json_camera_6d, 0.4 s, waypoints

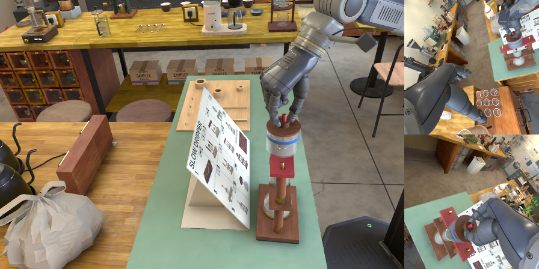R 163 -30 685, 8 80 59, -91 30 -29, 8, tips 15 30 124, 15 61 125, 7 45 62, -10 43 56, -22 41 51. L 403 -49 455, 8 80 60, 97 -21 14, 96, tips 15 12 123, 21 -106 124, 4 -106 125, -13 -107 122, -28 -104 102. Base. Camera 1613, -8 -80 -60
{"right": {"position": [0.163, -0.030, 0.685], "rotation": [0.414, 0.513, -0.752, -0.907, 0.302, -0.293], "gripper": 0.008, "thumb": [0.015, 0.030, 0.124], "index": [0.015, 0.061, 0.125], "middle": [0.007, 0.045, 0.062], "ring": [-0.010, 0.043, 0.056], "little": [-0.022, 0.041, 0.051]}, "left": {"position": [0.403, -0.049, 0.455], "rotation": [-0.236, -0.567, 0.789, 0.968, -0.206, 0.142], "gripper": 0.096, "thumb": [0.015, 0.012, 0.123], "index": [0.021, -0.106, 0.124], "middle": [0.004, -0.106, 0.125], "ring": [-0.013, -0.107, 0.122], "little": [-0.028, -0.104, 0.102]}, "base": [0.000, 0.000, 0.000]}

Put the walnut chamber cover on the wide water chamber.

{"right": {"position": [0.163, -0.029, 0.686], "rotation": [0.414, 0.513, -0.752, -0.907, 0.303, -0.292], "gripper": 0.012, "thumb": [0.015, 0.026, 0.124], "index": [0.015, 0.064, 0.126], "middle": [0.007, 0.045, 0.062], "ring": [-0.010, 0.043, 0.056], "little": [-0.021, 0.041, 0.052]}, "left": {"position": [0.403, -0.049, 0.455], "rotation": [-0.236, -0.567, 0.789, 0.968, -0.206, 0.142], "gripper": 0.096, "thumb": [0.015, 0.012, 0.123], "index": [0.021, -0.106, 0.124], "middle": [0.004, -0.106, 0.125], "ring": [-0.013, -0.107, 0.122], "little": [-0.028, -0.104, 0.102]}, "base": [0.000, 0.000, 0.000]}
